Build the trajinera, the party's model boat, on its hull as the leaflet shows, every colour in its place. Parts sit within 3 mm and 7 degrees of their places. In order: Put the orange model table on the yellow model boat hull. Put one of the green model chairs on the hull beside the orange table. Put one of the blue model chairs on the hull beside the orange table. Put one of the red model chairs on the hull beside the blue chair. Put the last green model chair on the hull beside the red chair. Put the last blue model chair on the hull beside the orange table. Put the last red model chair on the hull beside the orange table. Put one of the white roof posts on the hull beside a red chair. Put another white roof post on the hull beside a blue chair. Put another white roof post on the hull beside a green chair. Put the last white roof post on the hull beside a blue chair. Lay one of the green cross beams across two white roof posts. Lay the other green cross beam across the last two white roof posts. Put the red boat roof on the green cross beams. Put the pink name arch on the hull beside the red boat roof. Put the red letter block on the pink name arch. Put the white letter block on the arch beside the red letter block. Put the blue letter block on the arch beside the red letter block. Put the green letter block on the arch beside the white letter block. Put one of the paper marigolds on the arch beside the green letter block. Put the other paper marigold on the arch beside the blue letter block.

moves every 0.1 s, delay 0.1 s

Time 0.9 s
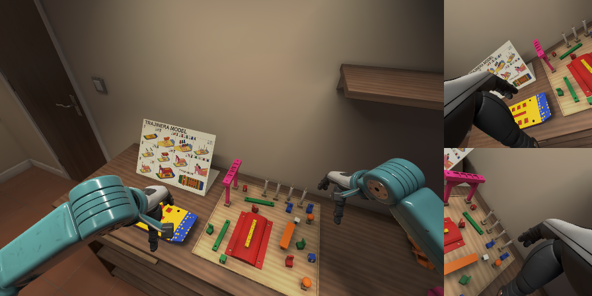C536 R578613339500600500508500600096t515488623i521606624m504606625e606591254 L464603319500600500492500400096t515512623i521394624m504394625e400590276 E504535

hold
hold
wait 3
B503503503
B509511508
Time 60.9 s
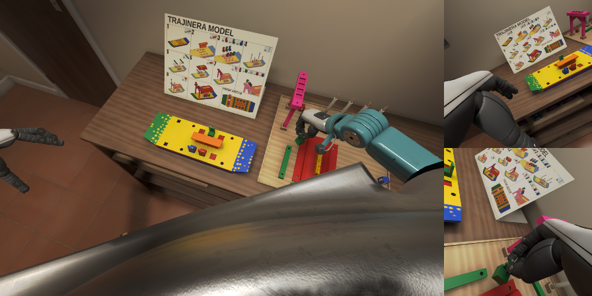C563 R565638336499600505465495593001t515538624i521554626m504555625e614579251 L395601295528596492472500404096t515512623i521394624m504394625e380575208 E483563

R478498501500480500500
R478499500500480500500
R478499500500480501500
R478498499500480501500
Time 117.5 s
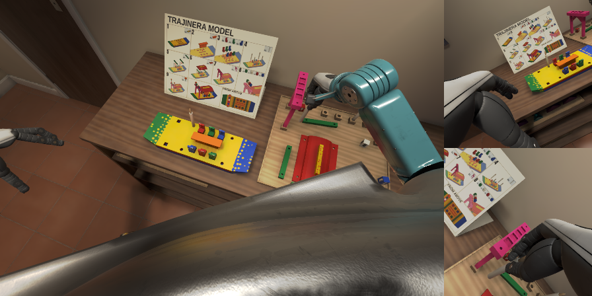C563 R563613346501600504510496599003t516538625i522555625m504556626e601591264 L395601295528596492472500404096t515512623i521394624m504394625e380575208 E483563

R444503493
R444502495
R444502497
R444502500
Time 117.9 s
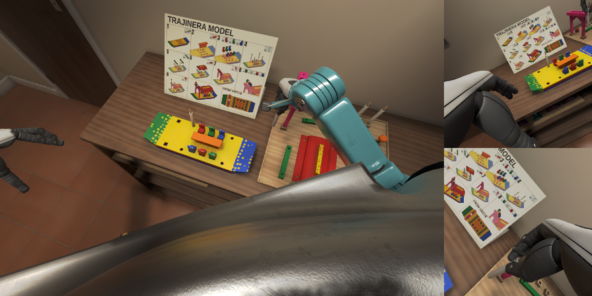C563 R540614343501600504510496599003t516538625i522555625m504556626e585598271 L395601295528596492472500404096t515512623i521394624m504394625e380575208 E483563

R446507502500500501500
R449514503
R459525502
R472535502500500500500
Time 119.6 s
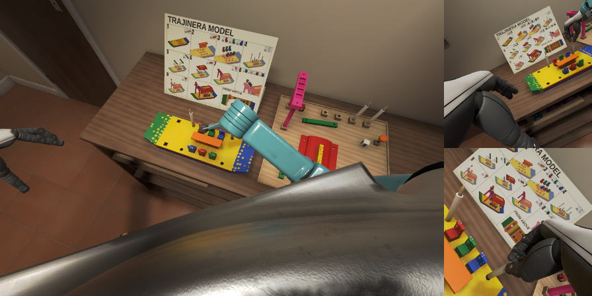C563 R509635344502600505511495599003t516538625i522555625m504556626e563604274 L395601295528596492472500404096t515512623i521394624m504394625e380575208 E483563

R500504500
R500503500
R500503500
R500503500
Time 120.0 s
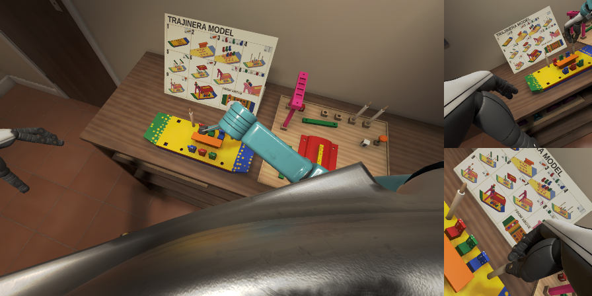C563 R509637344503600505511495599003t516538625i522555625m504556626e563604273 L395601295528596492472500404096t515512623i521394624m504394625e380575208 E483563

hold
hold
hold
hold
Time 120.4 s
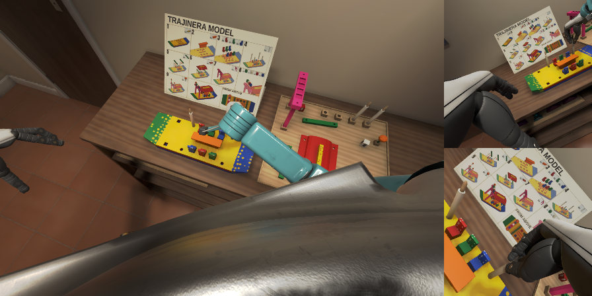C563 R509637344503600505511495599003t516538625i522555625m504556626e563604273 L395601295528596492472500404096t515512623i521394624m504394625e380575208 E483563

R500501500
R500503500
R500504500
R500504500
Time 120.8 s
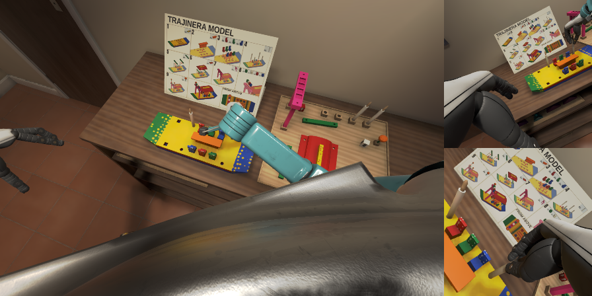C563 R509638344503600505511495599003t516538625i522555625m504556626e563604273 L395601295528596492472500404096t515512623i521394624m504394625e380575208 E483563

R500504500
R500504500
R500504500
R500504500
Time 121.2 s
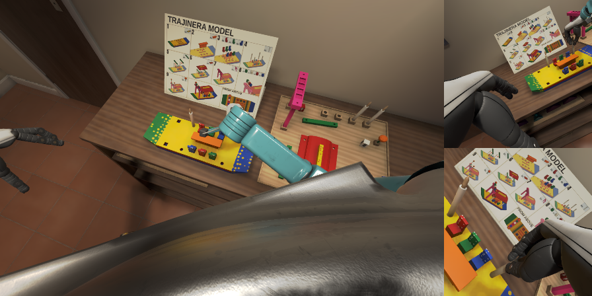C563 R509640344503600505511495599003t516538625i522555625m504556626e563604273 L395601295528596492472500404096t515512623i521394624m504394625e380575208 E483563

hold
hold
Rt498500500i499500501m500500499
Rt499500500i499500500m500499500
Rt500499500i500500499m500501500
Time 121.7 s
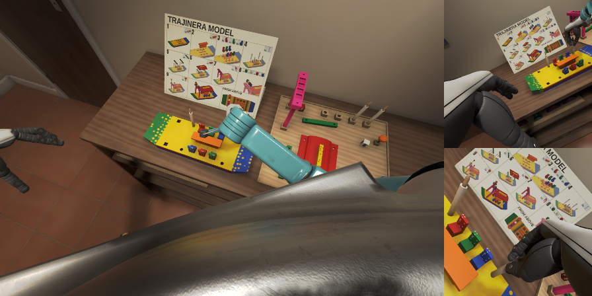C563 R509641344503600505511495599003t516538625i522556625m504557626e563604272 L395601295528596492472500404096t515512623i521394624m504394625e380575208 E483563

Ri501501499
Rt500499500i501502500m500502500
Rt500498500i500503501m500502500
Rt500494499i500506500m500506499
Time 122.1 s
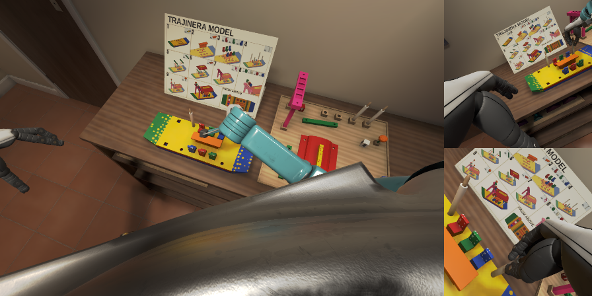C563 R509641344503600505511495599006t516536625i522557625m504558626e563604272 L395601295528596492472500404096t515512623i521394624m504394625e380575208 E483563

Rt499490499i500511500m500510499
R500499500t499491500i499508500
R500497500m500505500
R500488500m500501500
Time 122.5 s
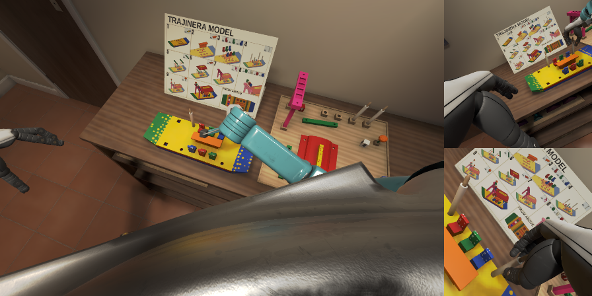C563 R509641344503600505511495599024t516528624i522566625m504567625e563604272 L395601295528596492472500404096t515512623i521394624m504394625e380575208 E483563

R500478500i500501500
R500471501
R501469501
R507466501
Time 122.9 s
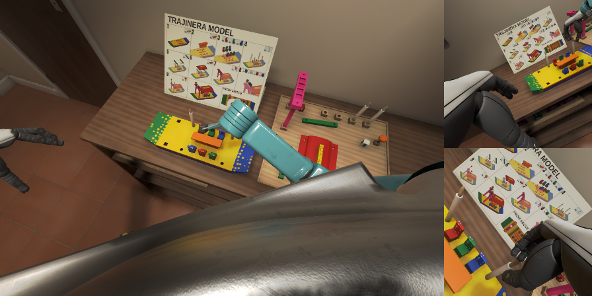C563 R509633344503600505511495599028t515525625i521568625m504568625e562604274 L395601295528596492472500404096t515512623i521394624m504394625e380575208 E483563

R516464502e507495513
R532472505
R546484506499500500500
R554492507
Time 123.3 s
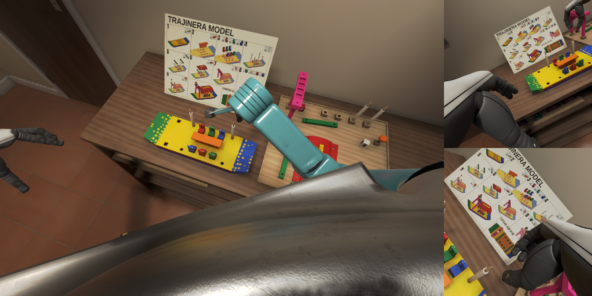C563 R516619345502600505511495599028t515525625i521568625m504568625e566602278 L395601295529596492472500404096t515512623i521394624m504394625e380575208 E483563

R555495507
R555497508
R555497508
R555497508e541484488
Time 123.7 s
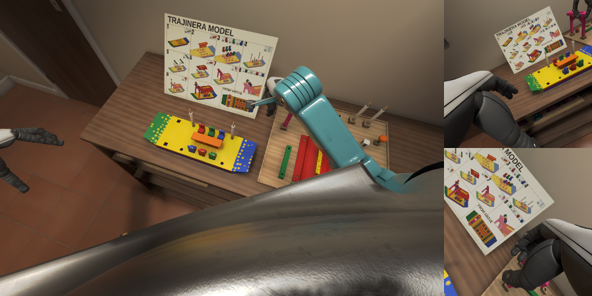C563 R539617347502600504510495599028t515525625i521568625m504568625e583599274 L395601295529596492472500404096t515512623i521394624m504394625e380575208 E483563

R555497507
R555497507
R555496507500501501500
R555497508
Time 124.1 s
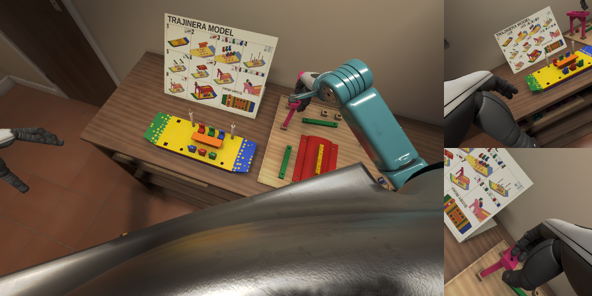C563 R562615350502600504510495599028t515525625i521568625m504568625e599592268 L395601295529596492472500404096t515512623i521394624m504394625e380575208 E483563

R555497508
R555497507
R554497507
R554497508
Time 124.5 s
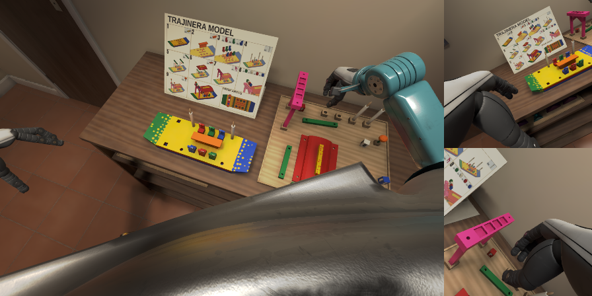C563 R585614353501600504511496599028t515525625i521568625m504568625e609584261 L395601295529596492472500404096t515512623i521394624m504394625e380575208 E483563

R555496508
R555497507
R555497507500500500500
R555497507
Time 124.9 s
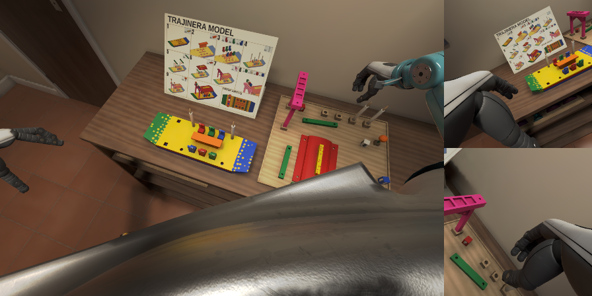C563 R608612356501600504511496599028t515525625i521568625m504568625e615578259 L395601295529596492472500404096t515512623i521394624m504394625e380575208 E483563

R555497507
R553502508
R550508507500501500500
R541522505
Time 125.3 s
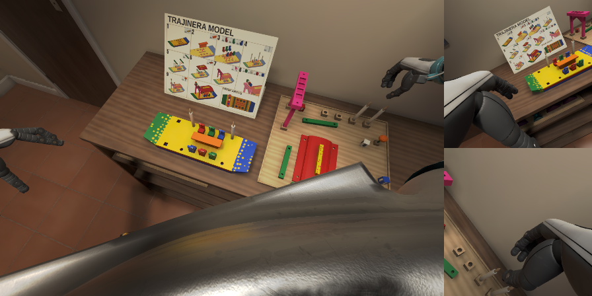C563 R631612359500600504511496599028t515525625i521568625m504568625e619572262 L395601295528596492472500404096t515512623i521394624m504394625e380575208 E483563

R529533504
R516536502
R507530501
R502518500
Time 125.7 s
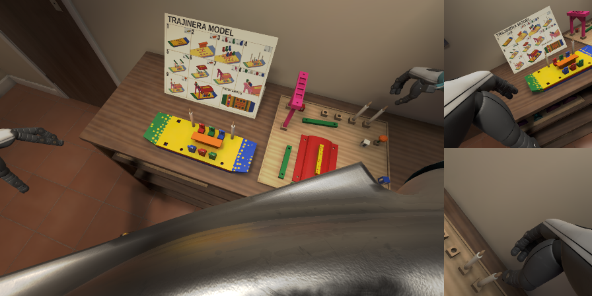C563 R644623361500600504512496599028t515525625i521568625m504568625e618572268 L395601295528596492472500404096t515512623i521394624m504394625e380575208 E483563

hold
hold
hold
R500510500
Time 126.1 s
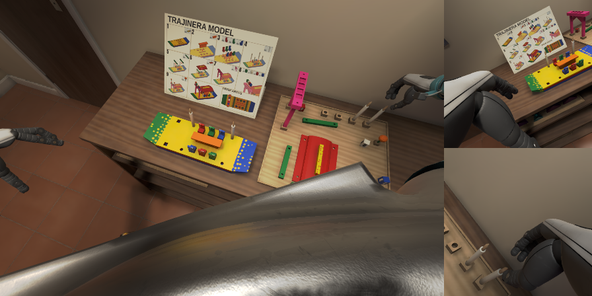C563 R645628361500600504512496599028t515525625i521568625m504568625e616573269 L395601295528596492472500404096t515512623i521394624m504394625e380575208 E483563

R500519499
R499524499
R499524500
R500524500
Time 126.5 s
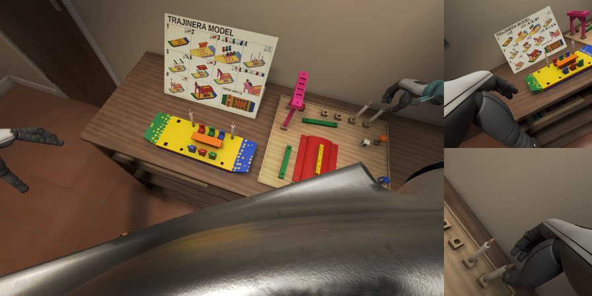C563 R645634360500600504512496599028t515525625i521568625m504568625e615576270 L395601295528596492472500404096t515512623i521394624m504394625e380575208 E483563

R500521500
R500513500
hold
R500500500
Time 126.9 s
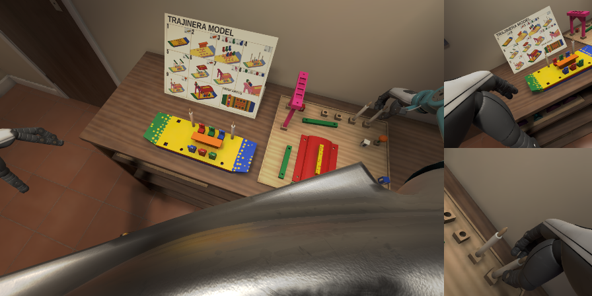C563 R645642360500600504512496599028t515525625i521568625m504568625e612578273 L395601295528596492472500404096t515512623i521394624m504394625e380575208 E483563

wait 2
Rt500506501i500496501m500496501
hold
Rt500507500m500496501
Rt501509499i500496500m500496501
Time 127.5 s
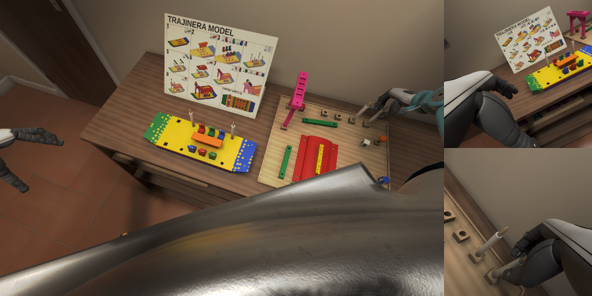C563 R645642360500600504512496599022t515529625i521565626m504565626e612578273 L395601295528596492472500404096t515512623i521394624m504394625e380575208 E483563

Ri500496500m500495500
Ri500496500m500495499
Ri500496500m500494499
Ri500495499
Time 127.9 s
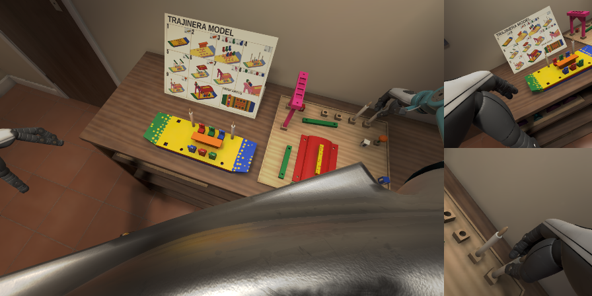C563 R645642360500600504512496599009t516537625i521561626m504560626e612578273 L395601295528596492472500404096t515512623i521394624m504394625e380575208 E483563

Rm500494499
Rt499503499m500493497
Rm500492497
Rt498504498
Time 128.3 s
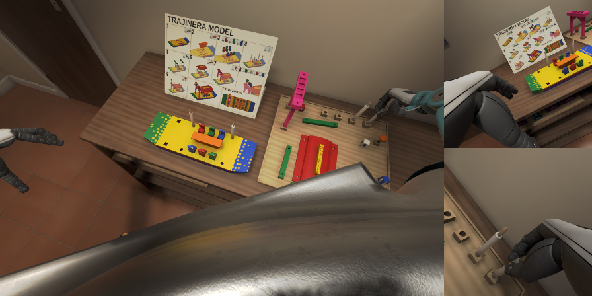C563 R645642360500600504512496599005t517536625i521556625m504556626e612578273 L395601295528596492472500404096t515512623i521394624m504394625e380575208 E483563

Rt497505498m501495497
R500493500t497506498m501497498
R500481500
R497468499
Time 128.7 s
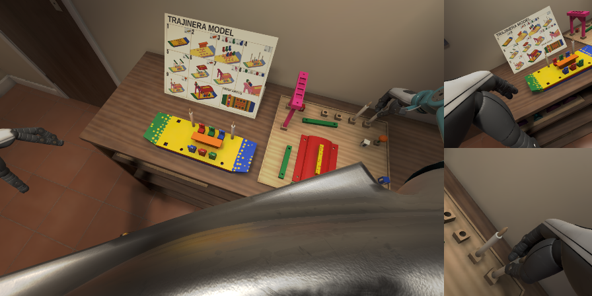C563 R645641360500600504512496599004t516537624i521556625m504555625e612578272 L395601295528596492472500404096t515512623i521394624m504394625e380575208 E483563

R491457497500499500500
R479457493500497500500
R463467489500496501500
R452483485499495501500
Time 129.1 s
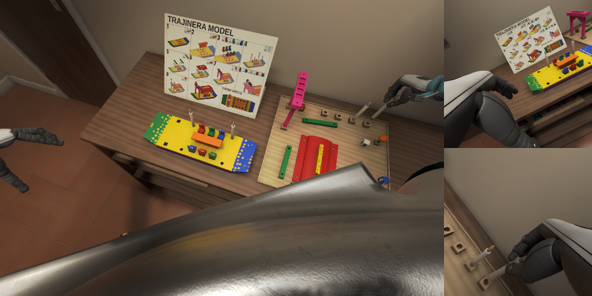C563 R640625359501600504510496599004t516537624i521556625m504556626e617574265 L395601295528596492472500404096t515512623i521394624m504394625e380575208 E483563

R446495484499494500500
R444502483500494500500
R444504483500494501500
R444504483500494501500
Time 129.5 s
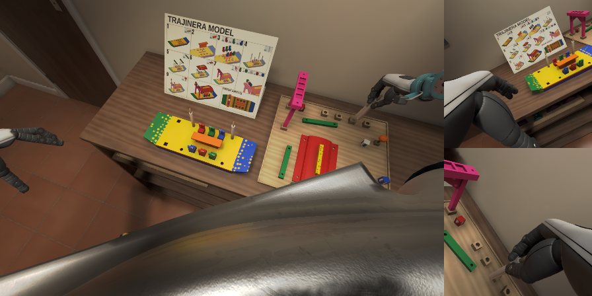C563 R619621353501600504502496600004t516537624i521556625m504556626e615577255 L395601295528596492472500404096t515512623i521394624m504394625e380575208 E483563

R444503484500494501500
R444504483500494501500
R445504483500494500500
R445504483499494500500
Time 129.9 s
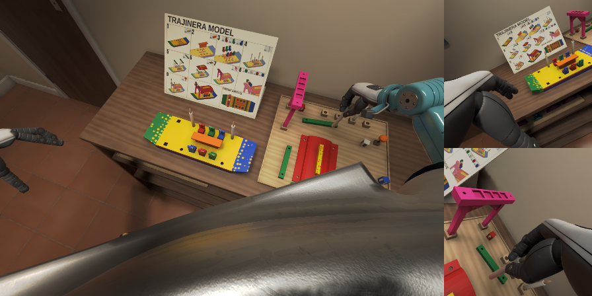C563 R595623346500600504494496600004t516537624i521556625m504556626e611583249 L395601295528596492472500404096t515512623i521394624m504394625e380575208 E483563

R444503484499494501500
R444503484500494501500
R445503483500494500500
R445504483500493500500
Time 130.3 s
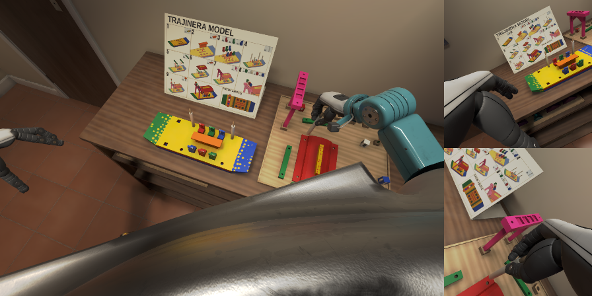C563 R572624339500600504486496599004t516537624i521556625m504556626e604589248 L395601295528596492472500404096t515512623i521394624m504394625e380575208 E483563

R445504483500493501500
R445504483500494501500
R444503483500494500500
R444503484500494500500
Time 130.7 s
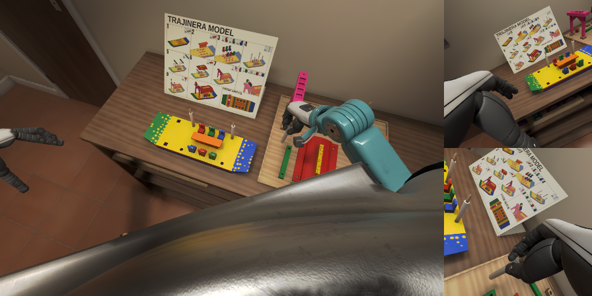C563 R548626332499600504477496597004t516537624i521556625m504556626e595595248 L395601295528596492472500404096t515512623i521394624m504394625e380575208 E483563

R444504484499494501500
R445504483499494501500
R445504483500494500500
R445504483500494500500
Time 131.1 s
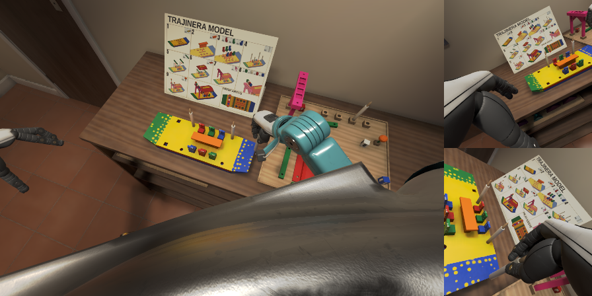C563 R525627325499600503468496595004t516537624i521556625m504556626e581602250 L395601295528596492472500404096t515512623i521394624m504394625e380575208 E483563

R445504483500494501500e470507507
R455510486500495501500e482503511
R472518491500497500500e495501509
R487519496e502500505
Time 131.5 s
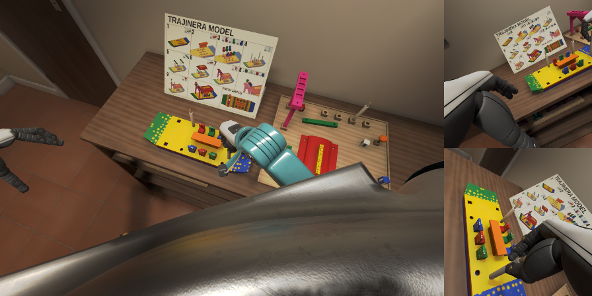C563 R503630319499600504461496592004t516537624i521556625m504556626e569606253 L395601295528596492472500404096t515512623i521394624m504394625e380575208 E483563

R496510498
hold
R500500500
hold
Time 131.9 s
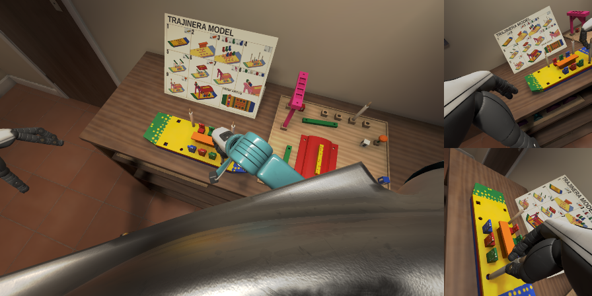C563 R499635318499600504460496592004t516537624i521556625m504556626e569606254 L395601295528596492472500404096t515512623i521394624m504394625e380575208 E483563

R500501500
R500503500500499501500
R499504500
R499503500500500501500
hold
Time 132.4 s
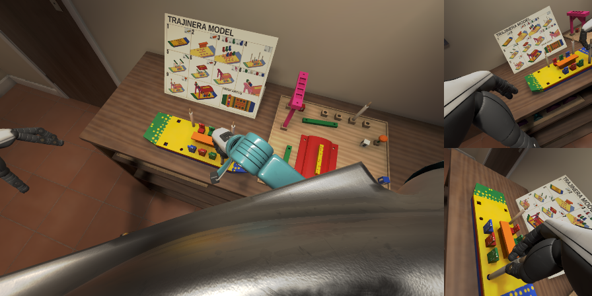C563 R499636318498600504459496591004t516537624i521556625m504556626e569605254 L395601295528596492472500404096t515512623i521394624m504394625e380575208 E483563

hold
hold
R500501499501500500500
R500503499
R501504499
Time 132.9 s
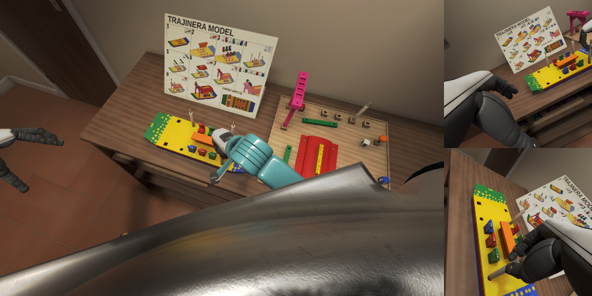C563 R499636318497600504460495591004t516537624i521556625m504556626e569605253 L395601295528596492472500404096t515512623i521394624m504394625e380575208 E483563

R500503500
R500503501
R500503501
R500502500
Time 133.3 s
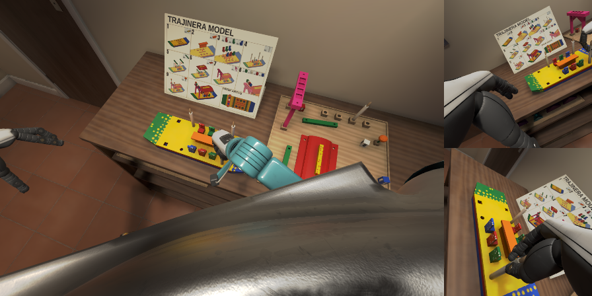C563 R499638318497600504460495591004t516537624i521556625m504556626e570605253 L395601295528596492472500404096t515512623i521394624m504394625e380575208 E483563

hold
hold
hold
R500502500
R500504500
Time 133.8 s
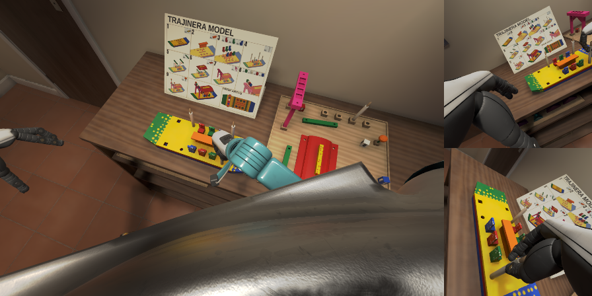C563 R499638318497600505460495591004t516537624i521556625m504556626e570605253 L395601295528596492472500404096t515512623i521394624m504394625e380575208 E483563

R500505500
R500505500
R501505500
R501504500
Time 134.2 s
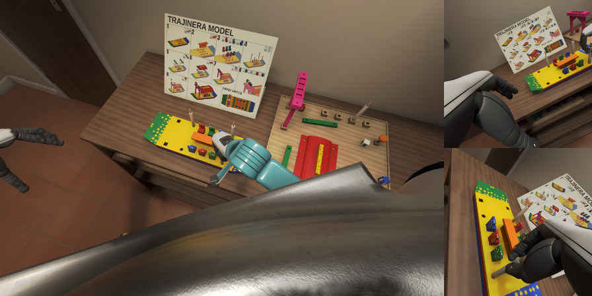C563 R499640318497600505460495591004t516537624i521556625m504556626e570605252 L395601295528596492472500404096t515512623i521394624m504394625e380575208 E483563

R500503500
hold
hold
R500501500
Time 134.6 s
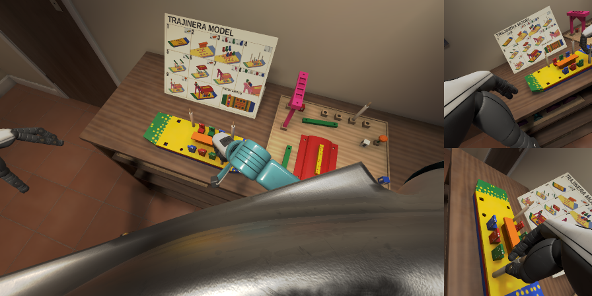C563 R499641318497600505460495591005t516537624i521556625m504556626e570605252 L395601295528596492472500404096t515512623i521394624m504394625e380575208 E483563

hold
Rt499500500m500499500
Rt499500500m500499500
Rt500499500i500501500m500501500
Rt500499500i500502500m500502500
Rt500498500i500503500m500503500
R500500500t500497500i500504500m500503500
Rt500492500i500508500m500509500
Rt499492500i500509500m500509500
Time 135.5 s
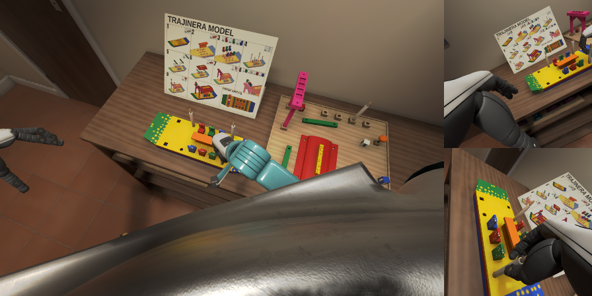C563 R499641318497600505460495591011t516534625i522560625m504560626e570605252 L395601295528596492472500404096t515512623i521394624m504394625e380575208 E483563

R500499500t499493500
hold
R500493500m500501499
R500482500
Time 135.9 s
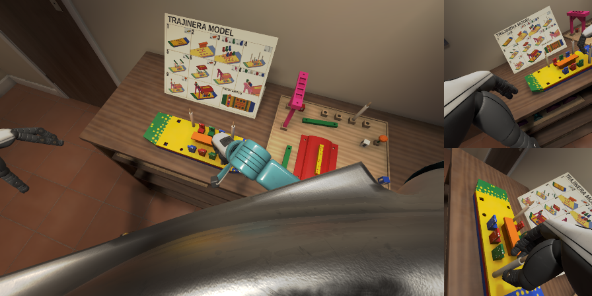C563 R499641318497600504460495591027t515526625i522568625m504568626e570605252 L395601295528596492472500404096t515512623i521394624m504394625e380575208 E483563

R500474500
R500472500
R507473503
R521475508500502499500
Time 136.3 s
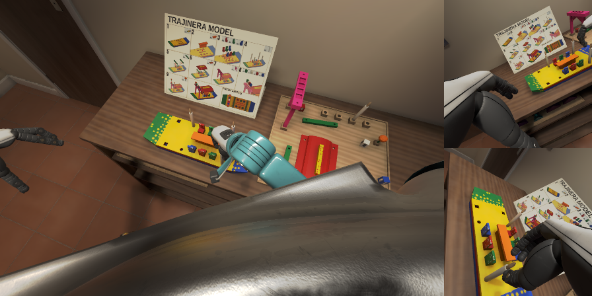C563 R499630318497600505460494591027t515526625i522568625m504568625e569606254 L395601295528596492472500404096t515512623i521394624m504394625e380575208 E483563

R535481514500504499500
R545488517499505500500
R550493518499505500500e537489504
R552494519500505500500
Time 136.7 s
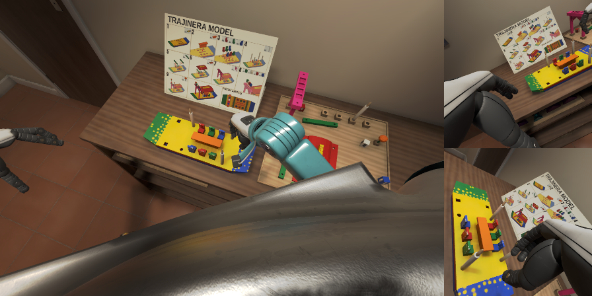C563 R515623323498600504465495593027t515526625i522568625m504568625e576604256 L395601295528596492472500404096t515512623i521394624m504394625e380575208 E483563

R552494520500505500500
R552495519500505499500
R552494519500505499500
R552494519500506500500
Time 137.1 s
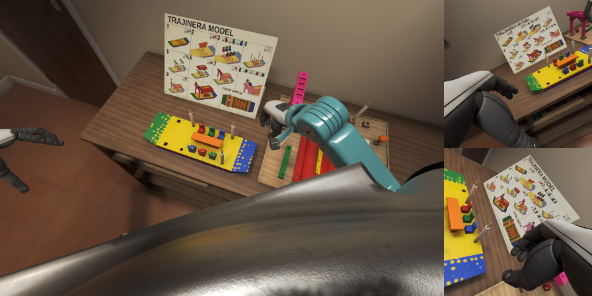C563 R537621331498600504471496596027t515526625i522568625m504568625e591598256 L395601295529596492472500404096t515512623i521394624m504394625e380575208 E483563

R552494519500506500500
R551495519500505499500
R551494519500505499500
R552494519500505500500
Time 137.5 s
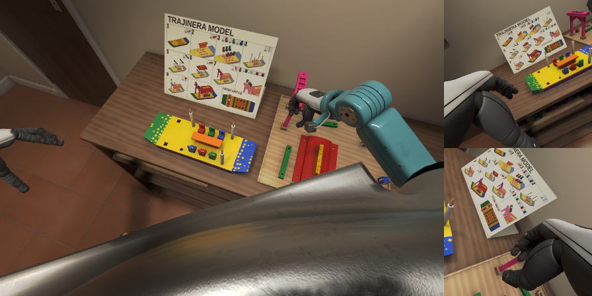C563 R559618339499600504479496598027t515526625i522568625m504568625e603590255 L395601295529596492472500404096t515512623i521394624m504394625e380575208 E483563

R552494519500505500500
R552495519500506499500
R551495519500506499500
R551494519500505499500
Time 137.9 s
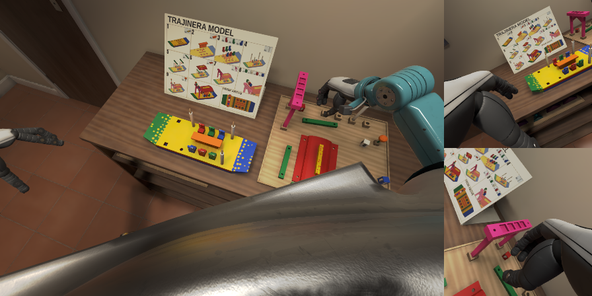C563 R581616347499600504487496599027t515526625i522568625m504568625e611583255 L395601295529596492472500404096t515512623i521394624m504394625e380575208 E483563

R552494519500505500500
R552494519500505500500
R551494520500505500500
R551494520500506499500
